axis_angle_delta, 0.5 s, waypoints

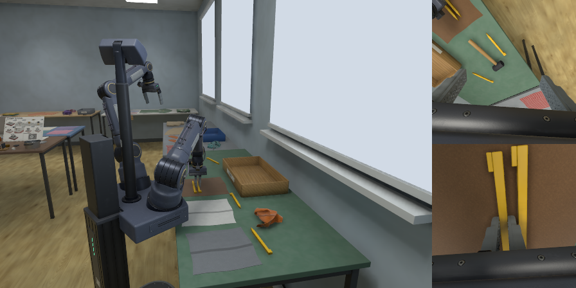R 470 121 16, 0 0 -100, -84 54 0, 11. L 363 421 530, 26 8 -96, -30 95 0, 110. Base. Camera -511 -1096 688, 66 71 -25, 73 -68 0

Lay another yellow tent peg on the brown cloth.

right position: 0.0 0.0 0.0; rotation: 0.45 0.89 -0.04 0.5; gripper: 2.6
left position: 0.0 0.0 0.0
base: 0.0 0.0 0.0
